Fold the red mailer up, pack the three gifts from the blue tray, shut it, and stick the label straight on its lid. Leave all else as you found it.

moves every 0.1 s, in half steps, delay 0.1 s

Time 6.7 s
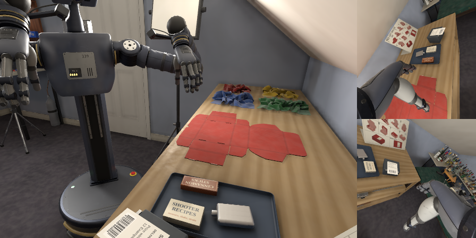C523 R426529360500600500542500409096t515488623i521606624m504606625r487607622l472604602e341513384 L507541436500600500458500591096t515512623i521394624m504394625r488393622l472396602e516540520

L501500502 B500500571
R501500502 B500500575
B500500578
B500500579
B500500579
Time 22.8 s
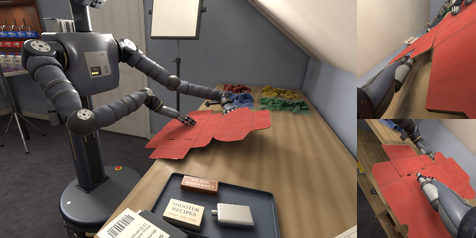C523 R493610477515599502598485513030t556604574i526642599m504656598r482646596l461621588e416570406 L570610491526580446505555584028t555396574i526357598m505348604r483355597l461379588e488568554

R501556497i501502497m500499502 L496476501499510484500m500498498
R498540497m501495506 L491456501497520471500
R498530497i501496504m501493508 L494466502497516475500i501499498
Ri501495505m501493509r500496505 L498488501
Ri501495505m501494508r500495506l500502497 L502500499499502498500i502498497
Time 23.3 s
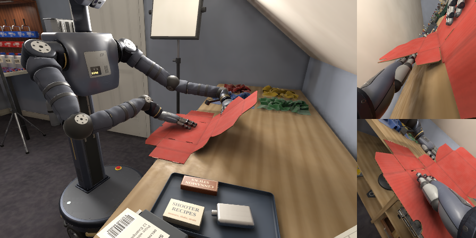C523 R494614478521598503597479513034t556604574i526646594m504658596r482648593l460621587e413573406 L569603491533575442522553582029t555396574i526358598m505346602r483355597l461379588e487569557

Ri501494505m502493508l500502496
Ri502494505m502491511r500494507 Li502498498
Ri502495504m502491510r500494508l500501498 L500498500500502500500
R497528495i502494505m502489513r500493508 L491486497496516498500i502499498
R495532496m501490512l500500501 L479474495491532494500i502499498
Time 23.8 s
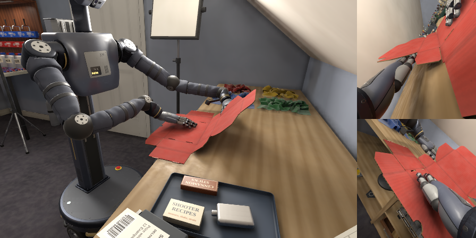C523 R494614477521598502597479513033t556604574i527646593m504658596r482648594l460623584e413573407 L568601491530574440526554580029t555396574i527357597m505346602r483355597l461379588e488567556

Ri501495506m501490512 L462470502499536498500
Ri501495507m501488514r500491509 L450474515514530510500i501499499e502488530
Ri501494508r500491510 L434486528529520524500i500499500e491498557
Ri501493508m501487515 L426496536537512536500e485500563
Ri501493508m501486516 L427500538538502530500i501499499l500501500e476504575
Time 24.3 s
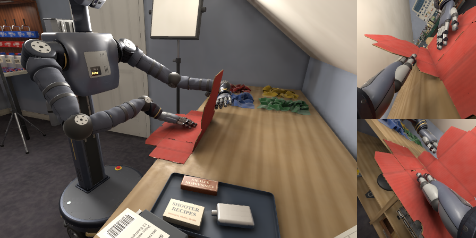C523 R494614477522598502597478513033t556604574i527645593m504658597r482647594l460623585e413573407 L552596495506584447537548580030t555396574i526356596m505346602r483355597l461379588e489564564

R495532496i501493508m501484517r500491510e514490503 L434500538536492517500i502500500
Ri501493508m501483518r500490511 L437498536533486509500
Ri501493508m501482518r500490511 L439496532533482506500i503501500l499496495
Ri501493508r500490511 L435502525534474511500
Ri501495506m501482517r500490511 L430508521533468516500
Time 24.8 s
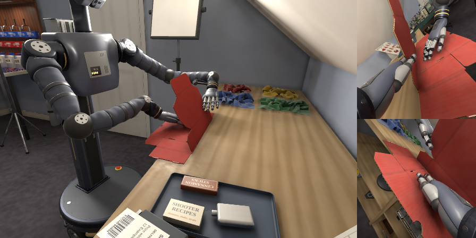C523 R494614477523597502596477513031t556604574i527644595m504656599r482646597l460623585e413573406 L534596505501597477518523596030t555396574i525355595m505346602r483355597l461380589e480562586

Ri501493508m501482517r500490510 L429516517528468520500i504500500
Rr500490510 L436520512524470520500
Rm502481517 L452522508520478515500i505503503
R492536496m502481517 L463526503517488510500i506504505
L473528499513496505500i506506508
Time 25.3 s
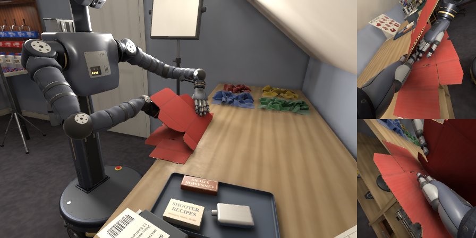C523 R494613478523597502596476513030t556604574i527643597m504654601r482644598l460623585e413573406 L520599510490599493490506599033t555396575i525351588m504345600r483355597l461379588e474557597

Rm502482517 L482528495514502503500i507508511
Rm502482517r501492508 L515506490503516493500i507510513m501504504
L549484483488532482500i508511514m501505506
R495538496499500523500i501495505m502481517r501492507 L567478478483538478500i508510513
L569484480479538480500i507509510m500500501
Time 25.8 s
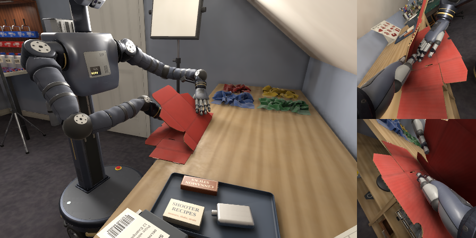C523 R494613477524597503596476513030t556604574i527643598m505654601r483644598l460623585e413573406 L526597507497599484505516599030t556396574i528356596m505347603r483355597l461379588e476560593

L565490482479532483500m500499499
Ri501496505r500492508 L562496481478526486500i503504504
Rr500493507 L560504478477522491500i502503502
Rm501480517 L558510475475518495500
Ri500496504r500492508 L557512470473514496500
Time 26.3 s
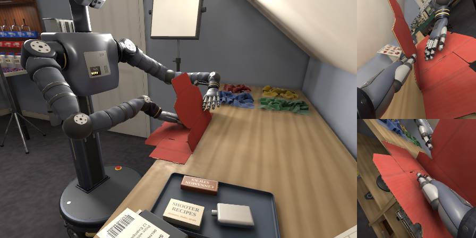C523 R494613477524597503596476513030t556604574i527643598m505654601r483644598l460623585e413573406 L542595501501593462529536589027t556396574i532362602m505346602r483355597l461379588e484564576

L559512469471512493500i500501501
Rm501480518 L567508464466506479500i499499499
L576506462463496467500i498498498
Rr500493507 L574512466469486468500i495496496
L565522478478478479500i496496496
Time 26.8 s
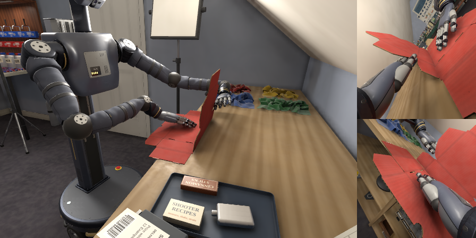C523 R494613478524597503596476513030t556604574i527643598m504654601r482644598l460623585e413573406 L560596492517576437540554575028t556396574i530360600m505346602r483355597l461379588e490564557

Ri501497503 L545518516495468489500i497497497
Rm502479518 L527506557508462494500e457536585
L514494592518458498500
Rm502479519r500493507 L511488611526458499500
R497526495 L492480612531468506500
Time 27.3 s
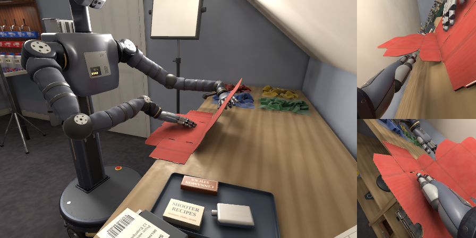C523 R494613478524597503596476513030t556604574i527643597m504654601r482644598l460623585e413573406 L567597508540579454515544588029t556396574i527357597m505346602r483355597l461379588e481568576

R500506493m502478519r501494507 L457472597531488520500
R504480492 L425468578530502533500
R509458492498502518500 L402466562530506540500e482424583
R501446487i499502498m499482513r499502498 L402468541530508540500e487428562
R488448479500502510500i499503497m498490506r499505495 L418474518529508531500
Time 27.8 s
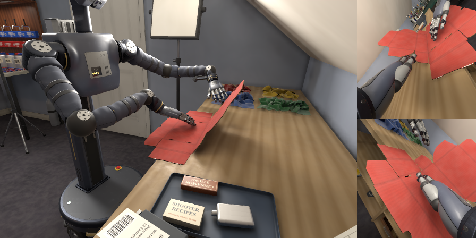C523 R495605476516599501598484512019t556604574i527640600m506634619r483639604l460623585e417567405 L547589529518596479505520598029t556396574i527357597m505346602r483355597l461379588e475552600

R471454464m498512491r499505494 L436478495526510524500
R454460447499502503500m499520484r500504496e468476447 L446480478525512519500
R436466432501502502500i500501499m499518485e446476432 L455484458523514516500
R423472419501502502500m500509491e425478423 L460488438521516510500
R433480434r500501498e434482439 L472490444515514504500
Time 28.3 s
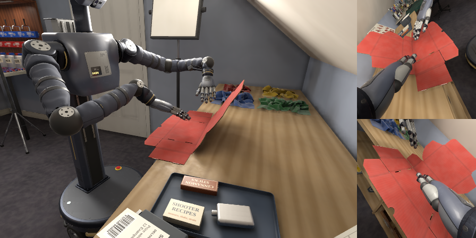C523 R481594461514599502598486511029t555604574i527644597m504652604r482645598l460623585e407562390 L532584522501600500514499599029t556396574i527357597m505346602r483355597l461379588e480549596

R465492466 L488494472
hold
Rr500501498
hold
R501500497 L499500496
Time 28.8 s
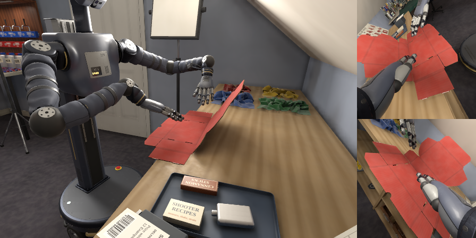C523 R477593457513599501599486511030t555604574i527644597m505653602r483643601l460623585e402560386 L531584518501600503517497598029t556396574i527357597m505346602r483355597l461379588e482550593

Ll499497497
Rr500503497 Lt514509503i499501501m500501501
Lt529536517i497505505m499506504r501502502l500498497
Rr500503496 Lt523570533i495510508m499512506r502504503l503499499
Rr500502497 Lt488596538i495511508m499518505r504510506l507499499
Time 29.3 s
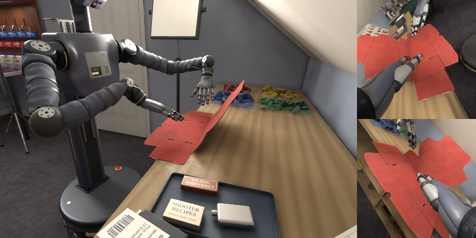C523 R477593457513599502599486511030t555604574i527644597m505653602r483645598l460623585e402560386 L531584518501600503517497598055t582428591i524362602m504353606r484357599l461376584e482550592

Rr500500499 Lt443602521i497508505m500516502r504509504l508499499
Lt438573501l506499499
Rr500499501 Lt456540490r501503500
Lt481516490r500503501
Lt497506494
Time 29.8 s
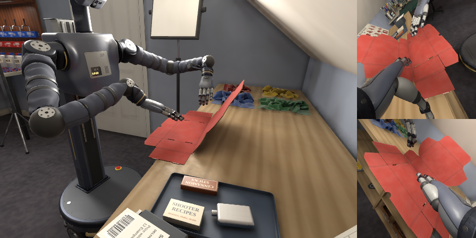C523 R477593457513599502599486511030t555604574i527644597m505653602r483645597l460623585e402560386 L531584518501600503517497598096t518535610i521370607m504369609r488368604l469375583e482550592

Lt496502497
Rt506497501i500499501 Lt498500499
Rt525476511i498496504m500497502r500499501
Rt529443527i496491507m500491504r502496503l502500500
Rt505412538i495489508m499486505r504491506l505501499
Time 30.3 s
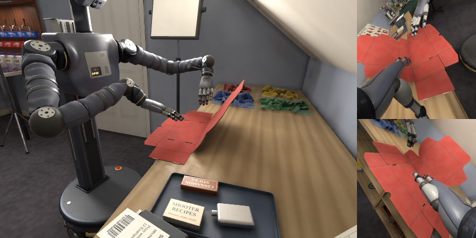C523 R477593457513599502599486511047t578582586i525639601m505649605r483643599l461623585e402560386 L531584518501600503517497598096t515536606i521370607m504369609r487369604l469375583e482550592

Rt461398530i496491506m499482503r504490505l507502498
Rt433413507i498495503r503494502l507501499
Rt448448493r501497500l504501499
Rt472475489r501497501
Rt491492493
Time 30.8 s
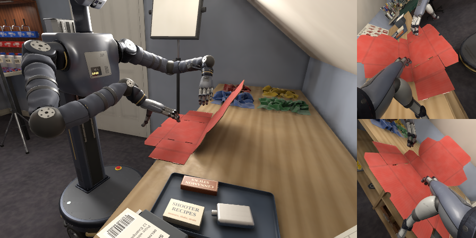C523 R477593457513599502599486511096t519467610i521630607m504631608r487632604l469625583e402560386 L531584518501600503517497598096t515536606i521370607m504369609r487369604l469375583e482550592

Rt496498497i500499501m500499501r500497502l501500501 Li500501501m500502501r500502501l500500501
R507480488501500497500t498507505i500491508m500490508r500490508l503493508 L486500461500504500500t500493507i500510508m500510508r500510508l502507508
R518448470500500493500t499512509i500488510m500487510r500487510l503490511 L465500400500510500500t500488510i500512510m500513510r500512510l503510511
R524434461500498490500t499511509i500487510m500487510r500488509l502489511 L453498365500512500500i500512510m500512510r500512509l502511511
R518442463502498489500t500508505i500486509m500488508r500488508l500488510 L453496365502512499500t500491505i500512508m500513508r500512508l501512510
